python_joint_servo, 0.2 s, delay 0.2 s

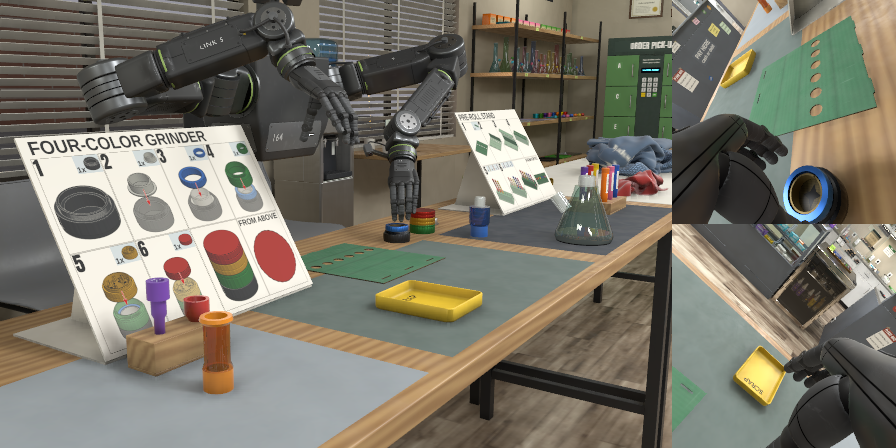R joints 67 82 -45 124 76 -81 39, 456 -340 248, 0 0 -100, 100 0 0, 81, tips 13 -10 103, 18 89 104, 3 89 105, -11 90 102, -24 88 86. L joints 111 34 -133 133 -141 32 -112, 375 33 61, 0 0 -100, -51 86 0, 67, tips 13 1 105, 18 -79 106, 4 -79 106, -10 -80 102, -23 -79 90. Torso joints 649. Base. Camera 1130 -1302 319, -56 81 -18, 83 56 0
right.servo_j([1.164, 1.440, -0.793, 2.158, 1.323, -1.411, 0.688])
right.gripper.move(0.081)
right.move_thumb(0.013, -0.010, 0.103)
right.move_index(0.018, 0.089, 0.104)
right.move_middle(0.003, 0.089, 0.105)
right.move_ring(-0.011, 0.090, 0.102)
right.move_little(-0.024, 0.088, 0.086)
left.servo_j([1.933, 0.591, -2.320, 2.322, -2.458, 0.556, -1.957])
left.gripper.move(0.067)
left.move_thumb(0.013, 0.001, 0.105)
left.move_index(0.018, -0.079, 0.106)
left.move_middle(0.004, -0.079, 0.106)
left.move_ring(-0.010, -0.080, 0.102)
left.move_little(-0.023, -0.079, 0.090)
torso.move(0.649)
base.move(0.000, 0.000, 0.000)

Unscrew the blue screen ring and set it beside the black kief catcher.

left.servo_j([1.798, 0.627, -2.255, 2.300, -2.492, 0.614, -2.019])
left.gripper.move(0.041)
left.move_thumb(0.013, -0.013, 0.105)
left.move_index(0.018, -0.066, 0.106)
left.move_middle(0.004, -0.064, 0.106)
left.move_ring(-0.010, -0.064, 0.102)
left.move_little(-0.023, -0.065, 0.092)
